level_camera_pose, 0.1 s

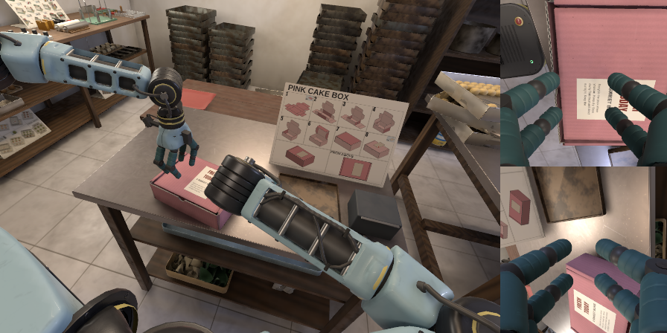R 61 417 368, 29 77 57, -35 64 -68, 20, tips 19 -18 131, 19 18 131, -19 18 131, -19 -18 131. L -159 444 496, 1 100 1, 45 -1 89, 41, tips 19 29 131, 19 -29 131, -19 -28 131, -19 29 131. Base. Camera 1447, 5 66 75, 100 -8 0
R515604342529577557465564432020t500500500i500500500m500500500r500500500 L460611374501600501545499589041t500500500i500500500m500500500r500500500 B500500500

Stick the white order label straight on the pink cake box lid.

Rm500501500 L444604376500600500545500589040
